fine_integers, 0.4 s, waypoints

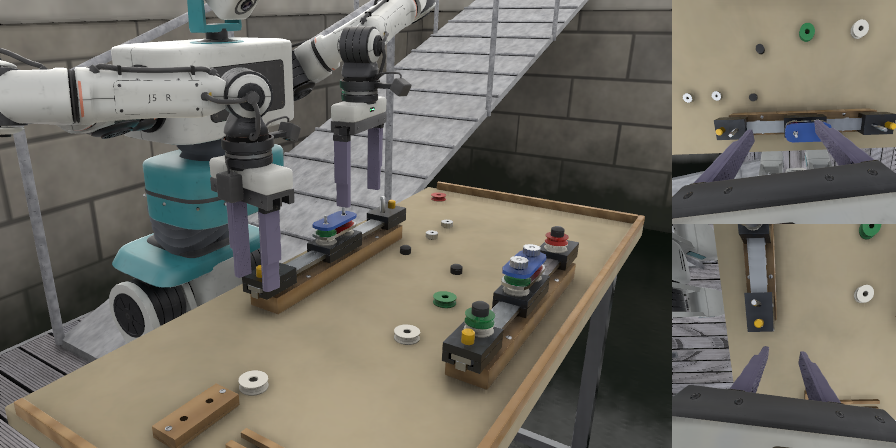R 382 -260 99, 0 1 -100, 98 -18 0, 56. L 357 51 140, 0 -1 -100, 11 -99 1, 112. Base. Camera 930 -832 463, -54 77 -34, 82 58 -1
38182,-25998,9879,-24047,-20116,-5,5566,35693,5130,14034,31304,1672,2,11179,0,0,0

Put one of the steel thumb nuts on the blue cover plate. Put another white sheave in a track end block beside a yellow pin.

46157,-36165,4978,-22251,-22136,-5,5566,40611,18947,8223,30718,6614,40,11179,3,-1,-2
